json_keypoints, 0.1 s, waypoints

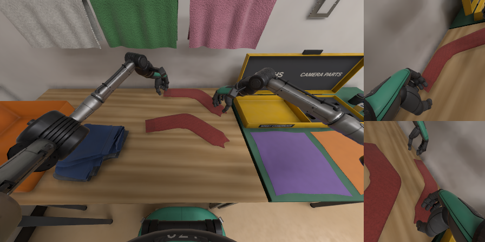R 574 -184 59, -1 0 -100, 83 55 -1, 35, tips 15 22 124, 21 72 125, 4 71 126, -13 72 121, -27 74 109. L 692 104 69, 0 0 -100, -87 50 0, 32, tips 15 -24 124, 21 -70 125, 4 -71 125, -13 -71 122, -28 -73 109. Base. Head 0 41. Camera 149 0 465, 64 0 -77, 0 -100 0
{"right": {"points": [575.8, -183.5, 179.3, 551.2, -199.0, 59.7, 596.8, -168.8, 58.9], "thumb": [14.9, 21.8, 124.1], "index": [21.0, 71.6, 125.2], "middle": [4.3, 71.5, 125.5], "ring": [-12.5, 71.9, 121.3], "little": [-27.3, 73.8, 109.0]}, "left": {"points": [692.5, 103.4, 189.1, 670.0, 116.6, 69.1, 714.9, 90.7, 69.1], "thumb": [15.0, -23.6, 124.2], "index": [21.2, -70.3, 125.3], "middle": [4.2, -70.7, 124.9], "ring": [-12.6, -70.9, 121.9], "little": [-28.0, -73.2, 109.4]}, "base": [0.0, 0.0, 0.000], "head": [-0.001, 0.721]}

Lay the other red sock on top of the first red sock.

{"right": {"points": [590.1, -188.6, 174.5, 566.3, -203.0, 54.7, 612.4, -173.8, 54.4], "thumb": [14.8, 22.0, 124.2], "index": [21.0, 71.5, 125.2], "middle": [4.3, 71.4, 125.6], "ring": [-12.6, 72.4, 121.4], "little": [-27.3, 73.6, 109.0]}, "left": {"points": [727.1, 95.6, 179.1, 703.8, 107.8, 59.1, 750.4, 84.9, 59.0], "thumb": [15.0, -23.3, 124.2], "index": [21.3, -70.4, 125.3], "middle": [4.1, -70.8, 124.9], "ring": [-12.6, -70.8, 121.9], "little": [-28.0, -73.0, 109.4]}, "head": [-0.016, 0.731]}
